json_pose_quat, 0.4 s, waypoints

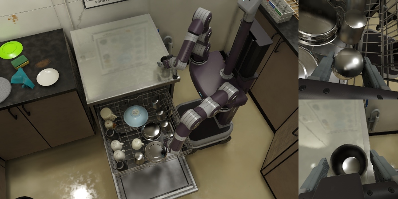R 308 -168 910, 8 -72 -69, -99 -11 0, 94. L 399 202 578, -15 -65 -75, -98 -2 21, 60. Base. Camera 753 857 2241, -16 -50 -85, -95 31 0
{"right": {"position": [0.308, -0.168, 0.910], "rotation": [0.263, 0.685, -0.614, 0.292], "gripper": 0.094}, "left": {"position": [0.399, 0.202, 0.578], "rotation": [0.310, 0.693, -0.627, 0.175], "gripper": 0.060}, "base": [0.000, 0.000, 0.000]}

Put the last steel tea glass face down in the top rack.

{"right": {"position": [0.308, -0.171, 0.907], "rotation": [0.262, 0.685, -0.614, 0.292]}, "left": {"position": [0.400, 0.202, 0.574], "rotation": [0.310, 0.693, -0.627, 0.176], "gripper": 0.050}}
